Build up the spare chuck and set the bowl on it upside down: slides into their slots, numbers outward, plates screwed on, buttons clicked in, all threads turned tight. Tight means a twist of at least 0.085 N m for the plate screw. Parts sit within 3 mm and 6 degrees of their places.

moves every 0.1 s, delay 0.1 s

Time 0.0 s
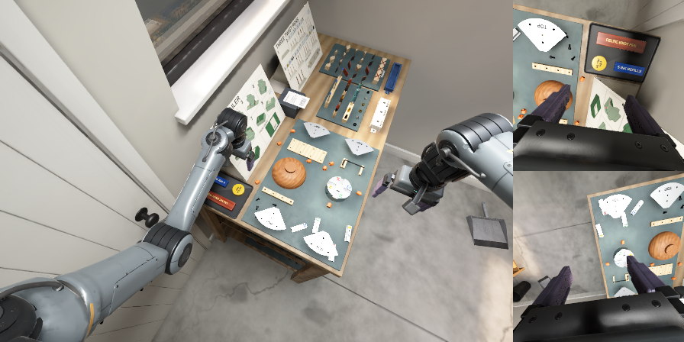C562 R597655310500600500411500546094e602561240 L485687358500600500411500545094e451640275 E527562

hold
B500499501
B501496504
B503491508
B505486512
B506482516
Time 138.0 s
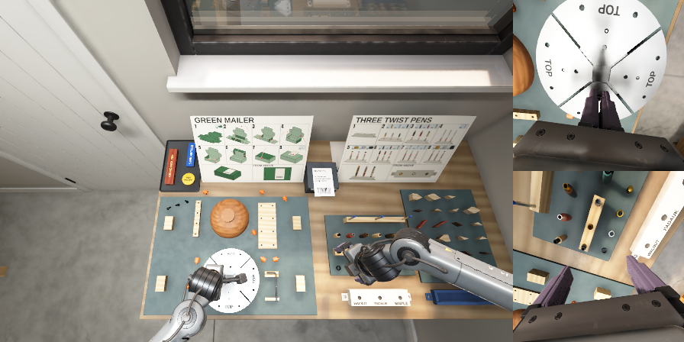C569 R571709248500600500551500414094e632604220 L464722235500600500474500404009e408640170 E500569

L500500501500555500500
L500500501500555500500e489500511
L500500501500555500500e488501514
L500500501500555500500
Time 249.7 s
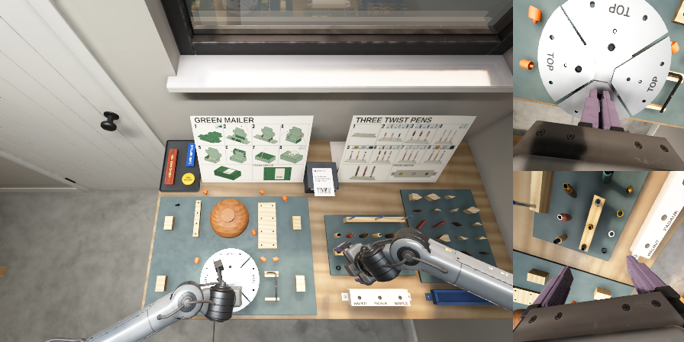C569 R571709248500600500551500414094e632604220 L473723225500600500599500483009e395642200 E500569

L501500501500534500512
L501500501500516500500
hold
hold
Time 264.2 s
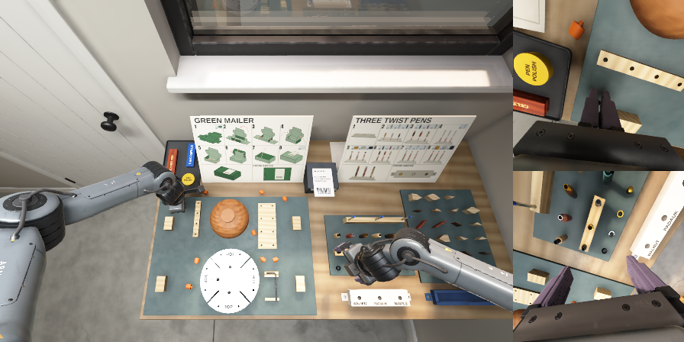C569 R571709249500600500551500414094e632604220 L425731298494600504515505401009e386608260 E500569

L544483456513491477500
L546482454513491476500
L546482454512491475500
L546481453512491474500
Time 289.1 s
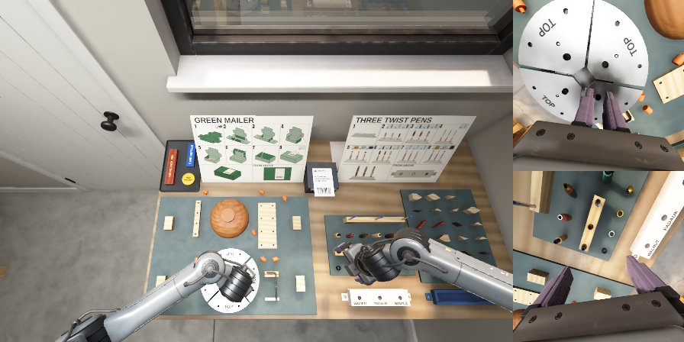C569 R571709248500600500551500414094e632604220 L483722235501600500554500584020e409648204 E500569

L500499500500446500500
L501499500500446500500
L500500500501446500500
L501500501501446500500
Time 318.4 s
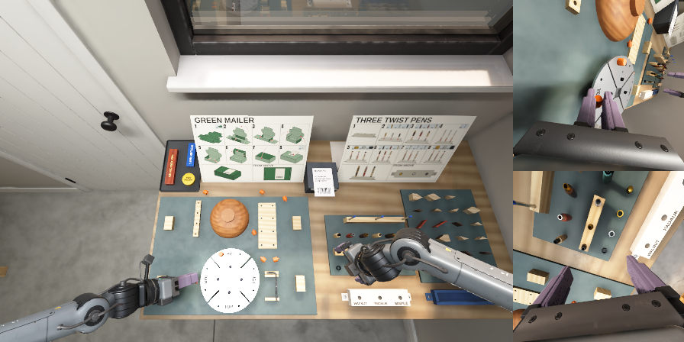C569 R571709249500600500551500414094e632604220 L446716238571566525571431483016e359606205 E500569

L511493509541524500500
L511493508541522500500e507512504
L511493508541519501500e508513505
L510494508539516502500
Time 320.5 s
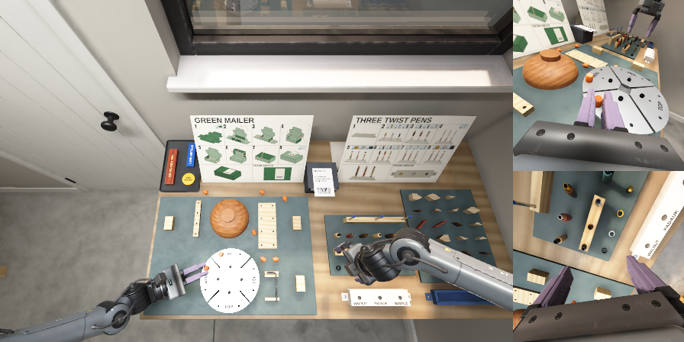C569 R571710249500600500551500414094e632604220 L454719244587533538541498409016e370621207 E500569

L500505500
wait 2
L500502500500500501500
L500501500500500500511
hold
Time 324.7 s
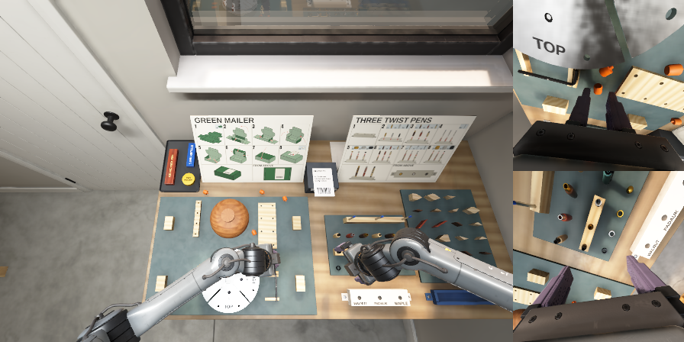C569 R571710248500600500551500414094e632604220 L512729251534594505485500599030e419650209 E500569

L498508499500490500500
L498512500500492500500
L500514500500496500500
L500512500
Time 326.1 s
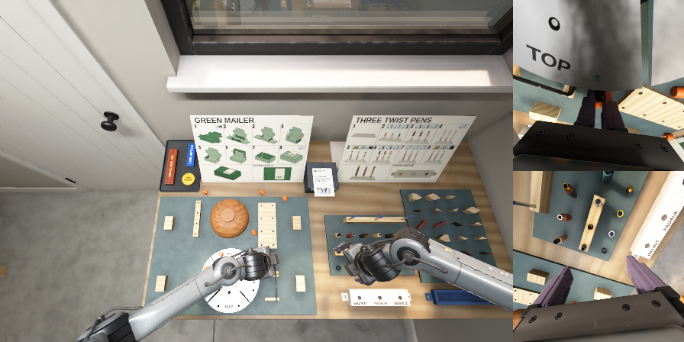C569 R571709248500600500551500414094e632604220 L511733251533594509474500597016e418650208 E500569

L495462498505507499500
L486465495512518498500
L477474491519529497500
L470484489524535497500
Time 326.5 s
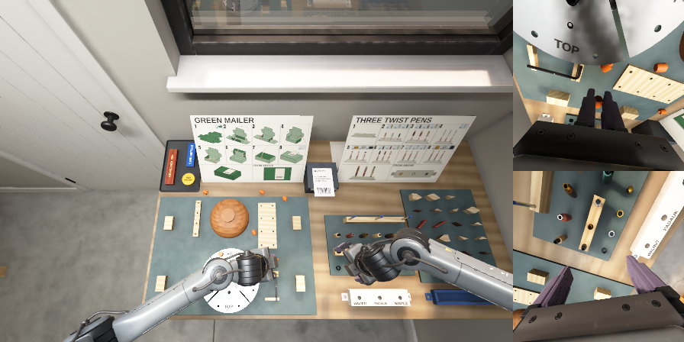C569 R571709249500600500551500414094e632604220 L507719250538592514493487599016e403645210 E500569

L470492488527536498500
L470497488530536499500
L469498487531535500500
L468497488533534502500
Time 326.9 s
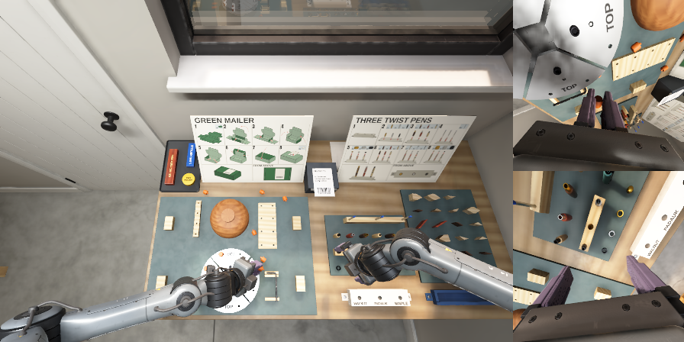C569 R571709248500600500551500414094e632604220 L494715244551582527542449575016e382633214 E500569

L469496488534532504500
L469496488535530505500
L469497488536529506500
L469497488538527508500
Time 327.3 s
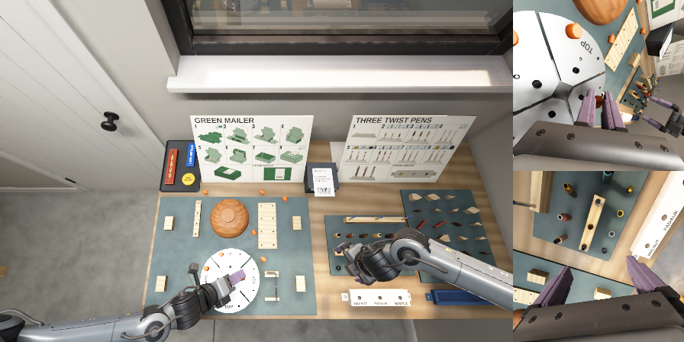C569 R571710248500600500551500414094e632604220 L480714239562568539569429515016e372624210 E500569

L469496487539526509500
L469496486539524509500
L468496488540522510500
L470496488539519511500
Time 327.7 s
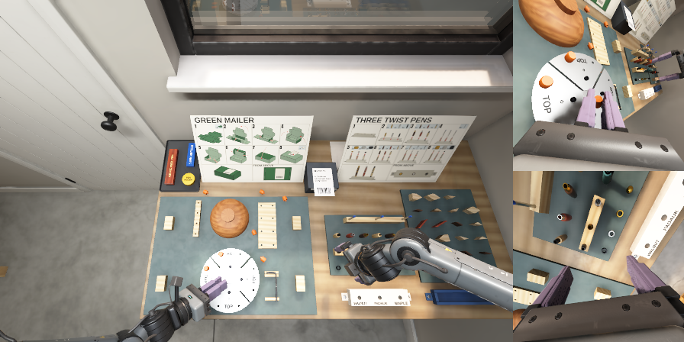C569 R571710249500600500551500414094e632604220 L466712233570551549571451450016e368619206 E500569

L473497488537516511500
L479503491530512509500
L486511494520508506500
L493516497510504503500
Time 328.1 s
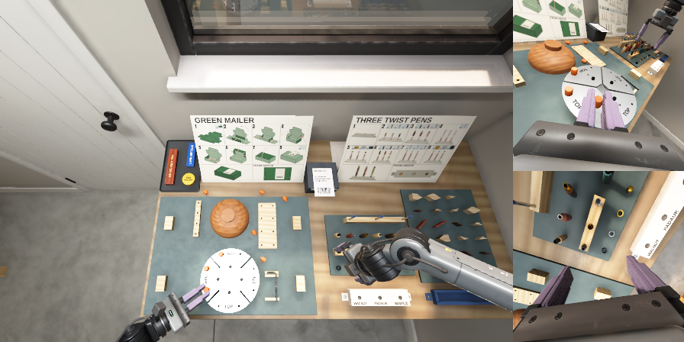C569 R571710248500600500551500414094e632604220 L455712228575536555561494421016e369621203 E500569

L498516499504501501500
L500510500
hold
L499501500
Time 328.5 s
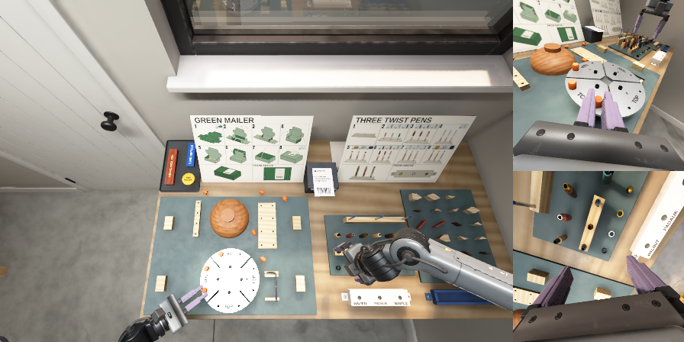C569 R571709249500600500551500414094e632604220 L454718228576534555559500419016e372625202 E500569

hold
hold
hold
L500501500500500499500
L500501500500500498500
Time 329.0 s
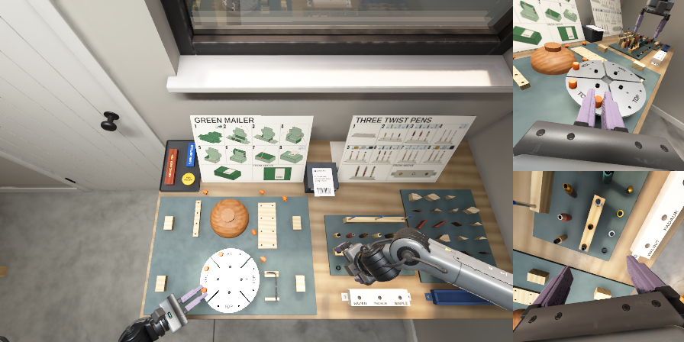C569 R571710249500600500551500414094e632604220 L454718228576534555559500419016e372625202 E500569

L500501500
L500502500
L500503500
L500503500
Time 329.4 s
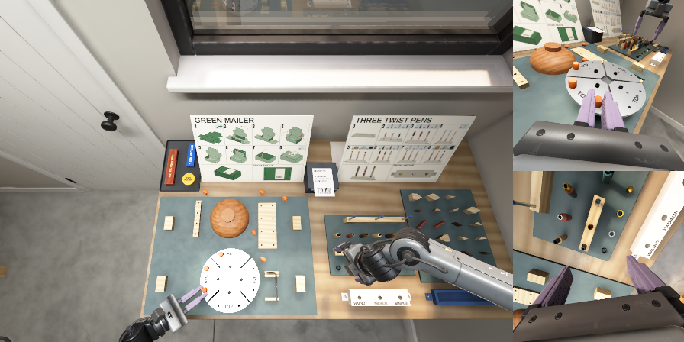C569 R571710248500600500551500414094e632604220 L454718228577533555559499419016e373626201 E500569

L500504500500500500500
L500505500
L500506500
hold
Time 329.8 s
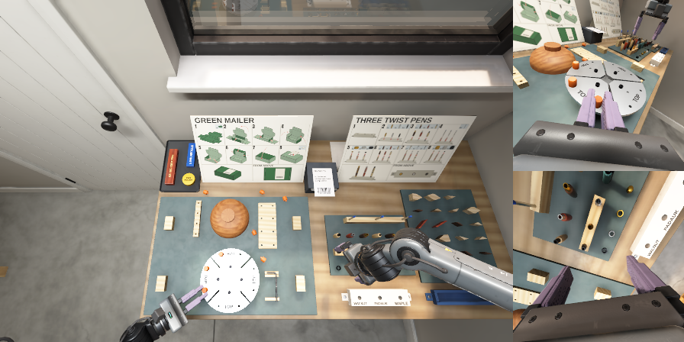C569 R571710249500600500551500414094e632605220 L454719228577531556559499419016e374627201 E500569

hold
hold
L500503500499500501500
L500501500499500500511
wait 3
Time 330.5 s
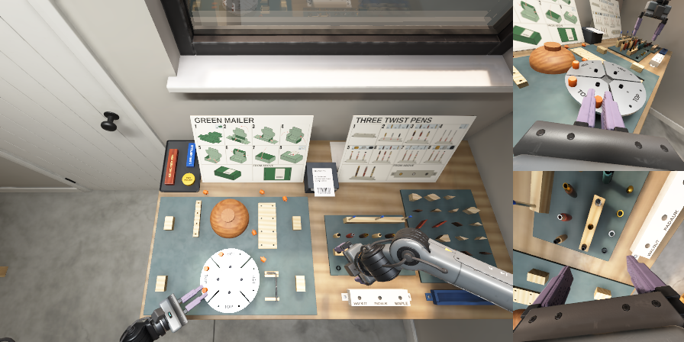C569 R571710248500600500551500414094e632604220 L454719227577531556559498419022e374627201 E500569

R499500500500501500460 L500499501
R493501500501504501460 L500493501
R484502500501507502460 L499486500
R470504501502514504460 L496481501495498499500
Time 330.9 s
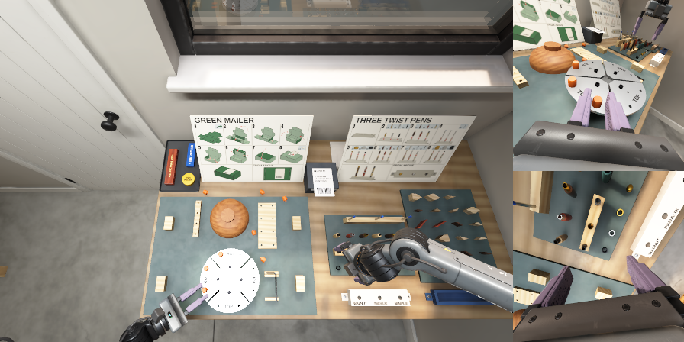C569 R569710248499600501548501412084e631606220 L454717228577531555559498419027e372624202 E500569

R456506502503522506460 L493480503488495496500e482479508
R445507502503527508466 L487487504478491493500
R439507502503530509500 L482495507469488490500
R437507502502531510500 L479499507465484489500
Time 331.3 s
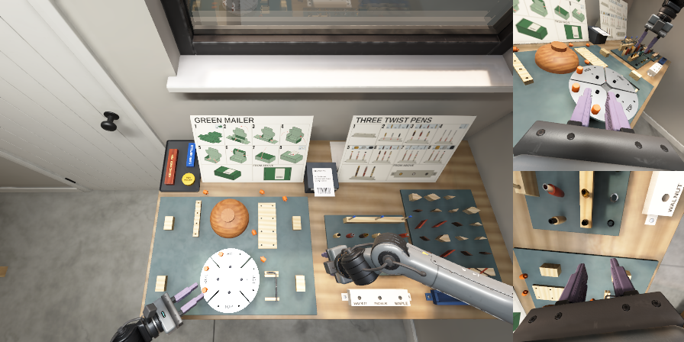C569 R549712249490599507514508401029e623619220 L450711229574540554566474429027e364614204 E500569

R437507502501531511500e471533496 L478501508464481489500
R438507502500531511500e470531494 L478501507464480489500
R438507502500530512500 L477500509465478490500
R445506502500526511500 L477500508465476491500
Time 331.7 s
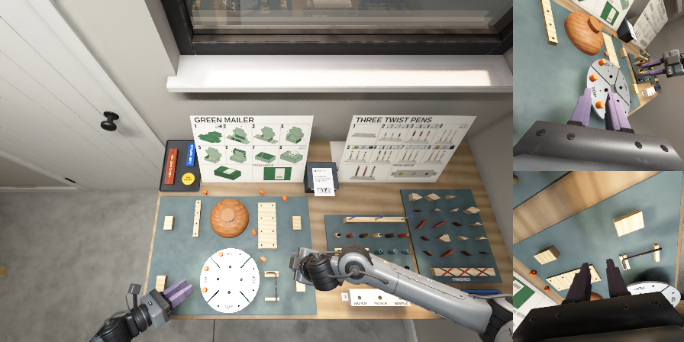C569 R521715250479597515466507406029e609633217 L440711233567556549572435475027e358603205 E500569

R456507501499521509500 L478501507466474491500
R472516502499513506500 L477500509468473492500
R487525501500506503500 L474500509469472495500
R497524500 L466500511469471501500
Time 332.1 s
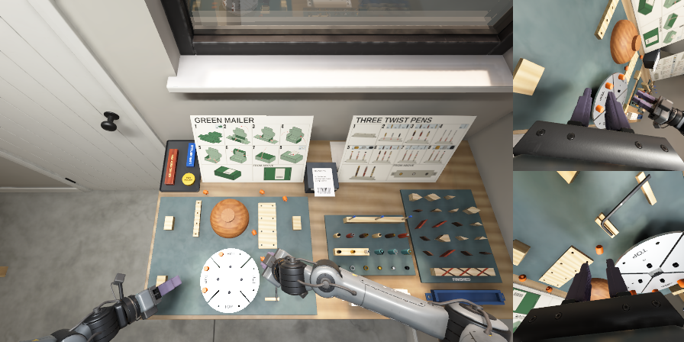C569 R504721250473594520442500419029e600640215 L429711236557571541560430538027e354593206 E500569

R500517500 L457500514469473507500
R500509500 L447499517471477515500
L441498518473481521500
R501500500 L443497517478487523500
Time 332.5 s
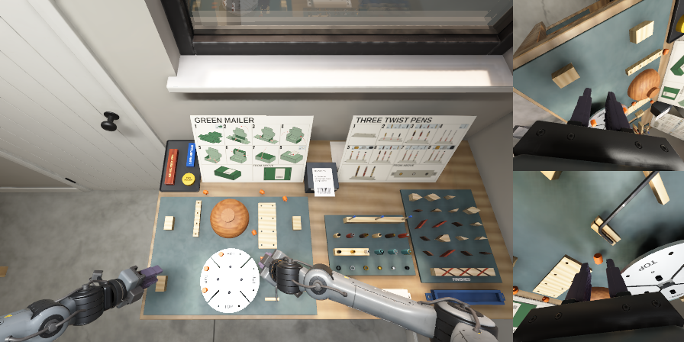C569 R504728250473594520441500419029e598641216 L409711242531592522544465583027e351581208 E500569

L449497516483493521500
L463497511488496516500
L478498507492498510500
L490500502496500505500
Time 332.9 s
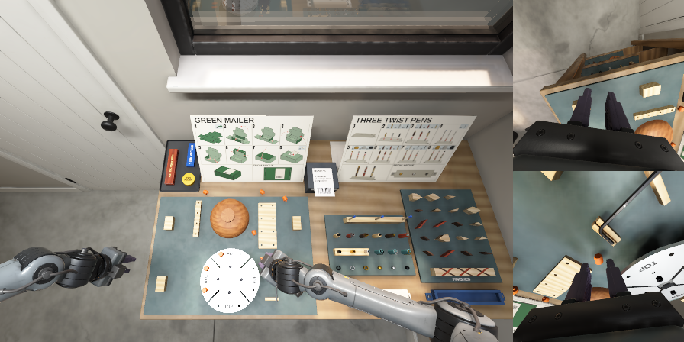C569 R504728251473594520441501419029e598641216 L390709248503600503539497592027e351583212 E500569

hold
L500501500
hold
hold
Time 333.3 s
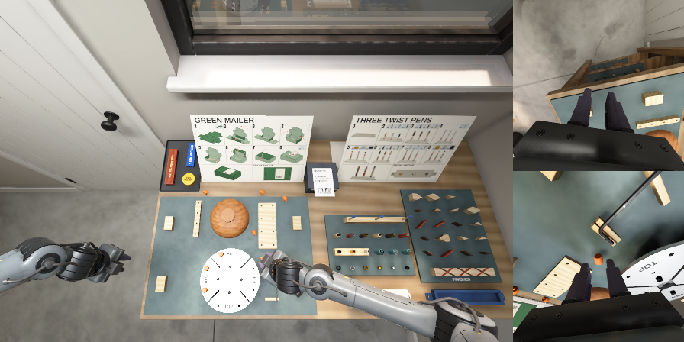C569 R504728250473594520441500419029e598641216 L388709248500600500540500592027e352583213 E500569

hold
R501505499500500501500
R501511499500501501500
R501515499
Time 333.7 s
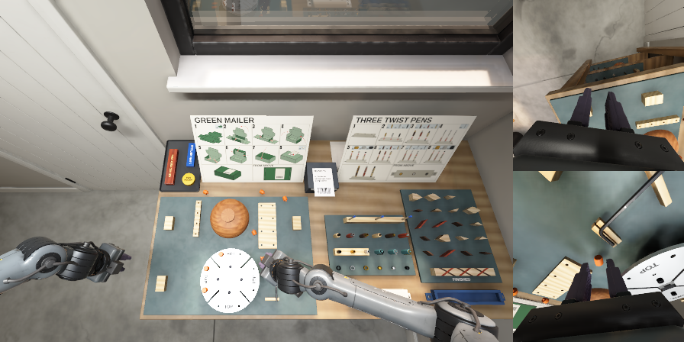C569 R504730250472594520441500419029e598641215 L388709249500600500540500592027e352583213 E500569

R500516499
R500513499e496502504
R500508500500500500471
hold
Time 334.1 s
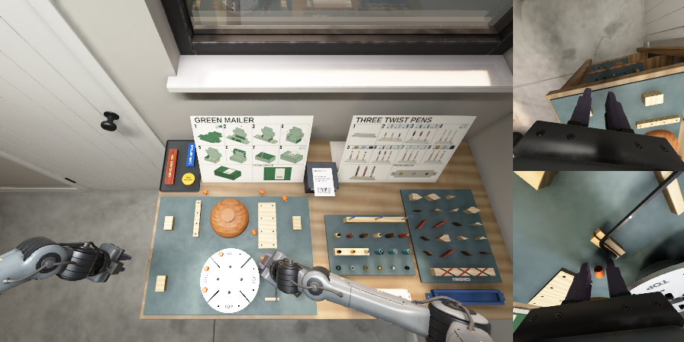C569 R504735250472594520441500420029e596642216 L388709249500600500540500592027e352583213 E500569

R500501500
hold
hold
hold
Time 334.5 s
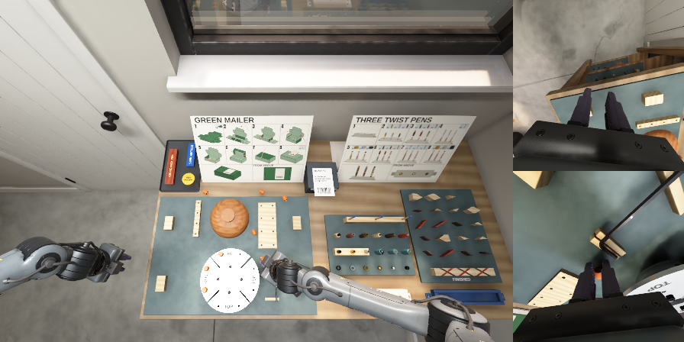C569 R504735250472594520441500420016e596642216 L388709249500600500540500592027e352583213 E500569

R500500500
R500494500
R500485500
R499473500497504503500
R498466499494510507500
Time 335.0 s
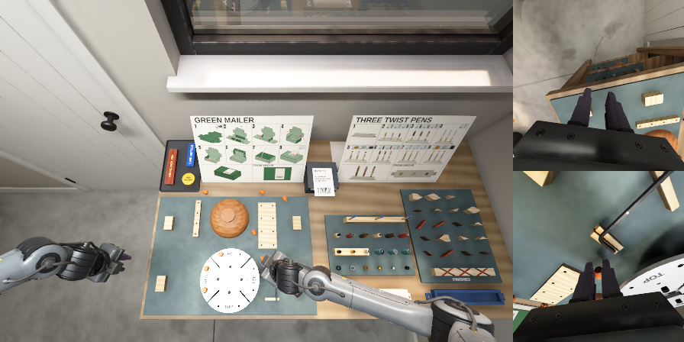C569 R504729250471594520439498421016e599641215 L388709249500600500540500592027e352583212 E500569

R496471497488519513500
R494479497482527517500e505499479
R493487496477531519500e501500481
R492492496474532520500e498501483
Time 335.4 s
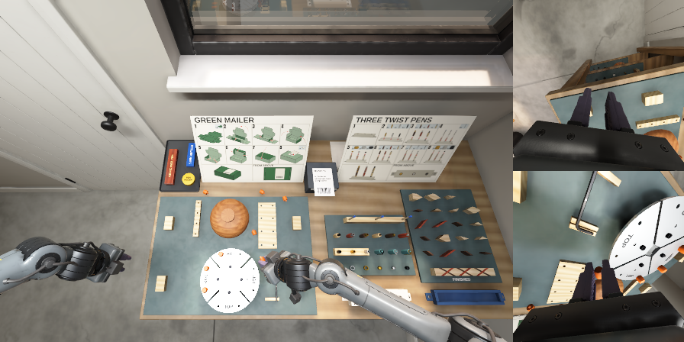C569 R502719249455589510419465453016e601640207 L388709249500600500540500592027e352583213 E500569

R492495496472531519500e496503486
R493495496470530517500e494504488
R493495496468529516500e492504491
R493495496467528515500
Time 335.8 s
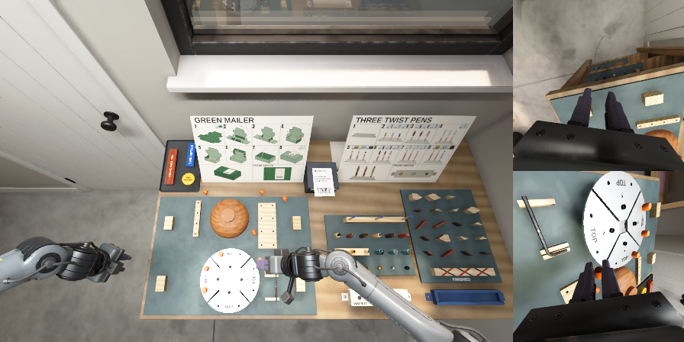C569 R498716247435576498425436515016e599641201 L388709248500600500540500592027e352583212 E500569

R493494497465526514500
R493494496463524513500
R493494496462522512500
R494494496461520511500
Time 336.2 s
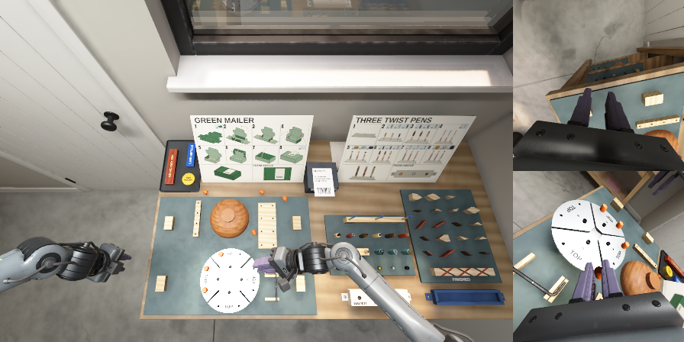C569 R495714245419557489454448572016e593644199 L388709249500600500540500592027e352583213 E500569

R495494497461517510500
R495495498463514509500
R496501498471510506500
R497508498479506504500
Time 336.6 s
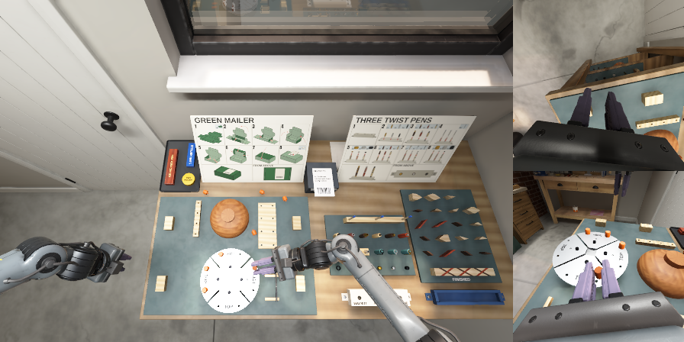C569 R493712244409538482477490597016e586647202 L388709249500600500540500592027e352583213 E500569

R498513499489503502500
R499514500
R500510499
R500504500500500500500
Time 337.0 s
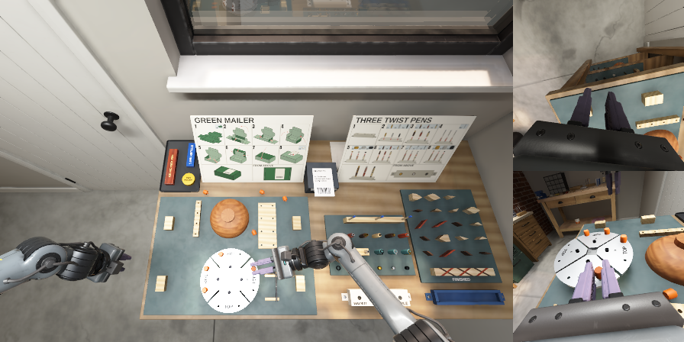C569 R493717243408534481479500598016e583648206 L388709248500600500540500592027e352583213 E500569

hold
hold
hold
R501501500499500501500
R501501499499500502500
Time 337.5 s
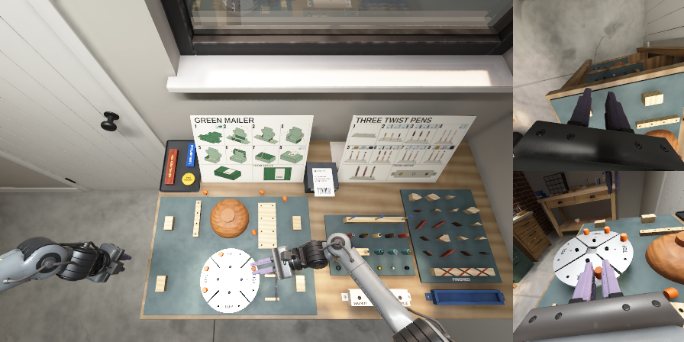C569 R493718243408534480479500598016e583648206 L388709249500600500540500592027e352583213 E500569

R500501499
R500502499500500501500
R500503500
R500503500
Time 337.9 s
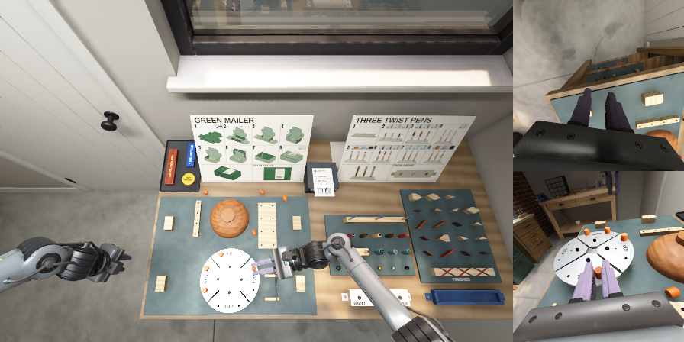C569 R493718243407532480479500598016e582648207 L388709249500600500540500592027e352583213 E500569

R500504500
R500506500
R500506500
R500506499
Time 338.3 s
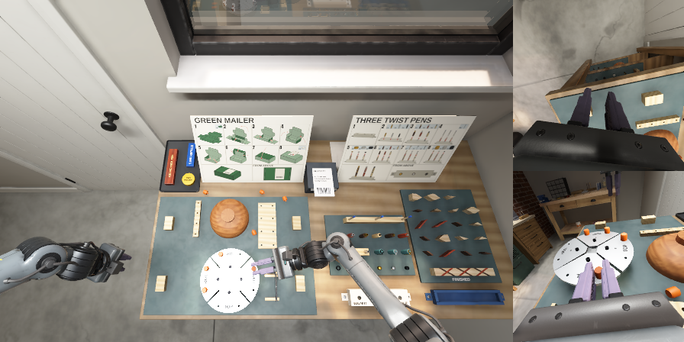C569 R493719243407531480479500598016e581648208 L388709249500600500540500592027e352583213 E500569

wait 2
R500503500500500499500
R500501500500500499511
R500501500500500499500
hold
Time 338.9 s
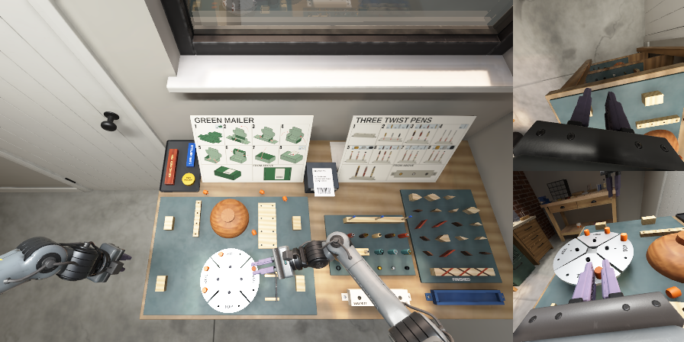C569 R493719243407530480479501598016e581648208 L388709248500600500540500592027e352583213 E500569

R500500500
R500498500
R501492500
R501485501501499500500
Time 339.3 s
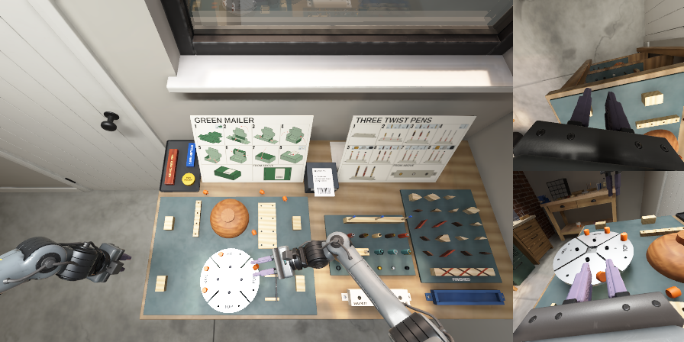C569 R493718243407531480479501598027e582648207 L388709249500600500540500592027e352583213 E500569

R502480505507497499500
R504480511516495498495
R508490518527490496500
R511500524535485494500
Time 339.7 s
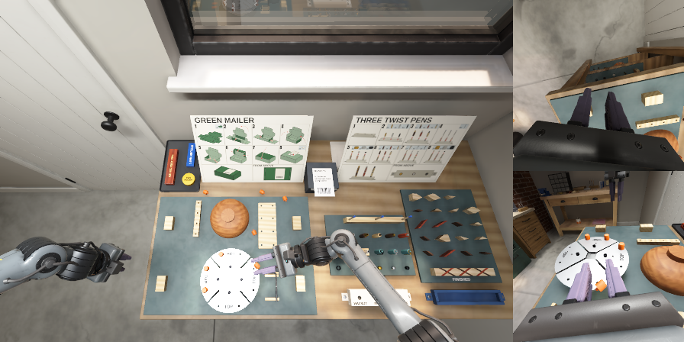C569 R494711247409536480473484595027e588646206 L388709248500600500540500592027e352583213 E500569

R512506528539482493500
R513508529539479492500
R513508529538477491500
R514508531537475491500
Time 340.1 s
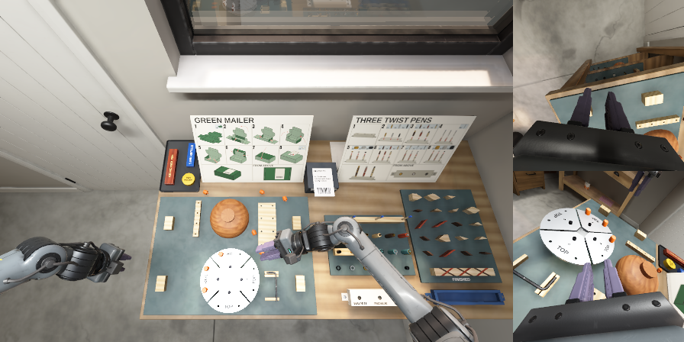C569 R500713259420557482445442560022e593643216 L388709248500600500540500592027e352583212 E500569

R516510531534472489500
R518510536532471486500
R521511545528471481500
R526513552523474475500
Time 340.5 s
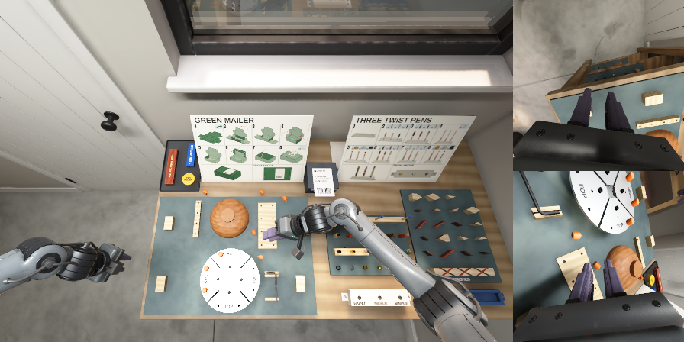C569 R507717274440579487421439498022e593639232 L388709249500600500540500592027e352583213 E500569

R529514560516482470500
R530513560510491468500
R526510553507496471500
R522510542506498476500
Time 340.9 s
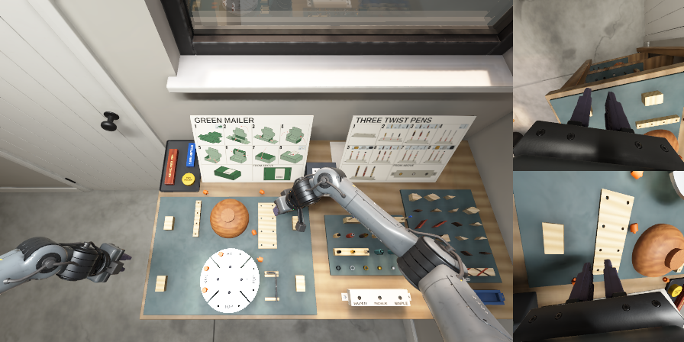C569 R520723300482598496407481468022e580632254 L388709249500600500540500592027e352583213 E500569

R513514524503499485500
R505516508501500494500
R501511500
R500504499
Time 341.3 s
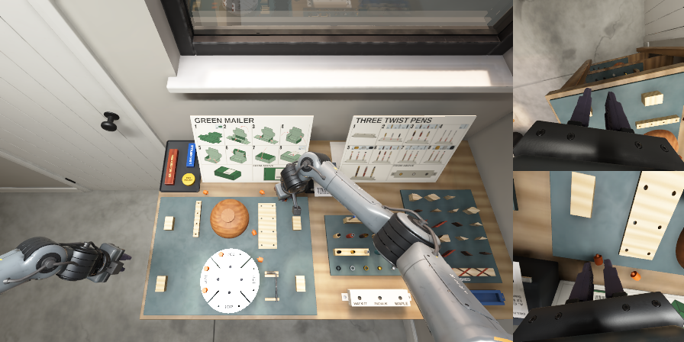C569 R525729309500600500406500466022e573630258 L388709248500600500540500592027e352583212 E500569

hold
hold
hold
hold
R500505499500498500500
